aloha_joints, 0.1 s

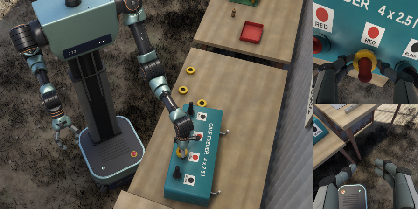R joints -45 0 132 -1 -47 91, 330 -240 231, 64 -1 -77, -2 -100 0, 42, tips 0 -31 146, 12 29 147, -12 29 147. L joints 34 0 51 0 -85 155, 589 236 168, 0 0 -100, 90 -43 0, 46, tips 0 31 145, 12 -33 147, -12 -32 146. Torso joints 917. Base. Camera 1270 -200 1685, -53 24 -81, 45 89 -3
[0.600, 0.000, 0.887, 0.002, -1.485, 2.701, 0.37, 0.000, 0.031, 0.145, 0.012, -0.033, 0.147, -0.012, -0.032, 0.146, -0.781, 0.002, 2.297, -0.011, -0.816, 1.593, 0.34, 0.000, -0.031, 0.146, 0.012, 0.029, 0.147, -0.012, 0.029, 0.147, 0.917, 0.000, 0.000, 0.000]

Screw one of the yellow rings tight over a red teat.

[0.602, 0.002, 0.879, 0.005, -1.479, 2.700, 0.25, 0.000, 0.005, 0.137, 0.012, -0.011, 0.141, -0.012, -0.012, 0.141, -0.778, 0.000, 2.296, -0.011, -0.819, 1.591, 0.34, 0.000, -0.031, 0.146, 0.012, 0.029, 0.146, -0.012, 0.029, 0.147, 0.917, 0.000, 0.000, 0.000]
